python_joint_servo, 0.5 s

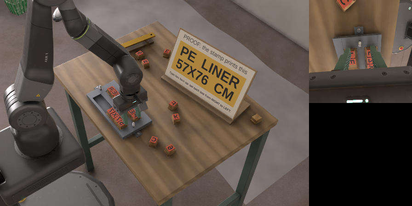R joints 13 28 117 0 35 77, 363 -135 65, 0 0 -100, -100 0 0, 44. Torso joints 429. Base. Camera -72 -870 1114, 39 53 -75, 81 -59 0
arm.servo_j([0.224, 0.489, 2.038, 0.006, 0.613, 1.342])
arm.gripper.move(0.044)
torso.move(0.429)
base.move(0.000, 0.000, 0.000)

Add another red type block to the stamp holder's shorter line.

arm.servo_j([0.502, 0.635, 1.757, -0.004, 0.747, 1.071])
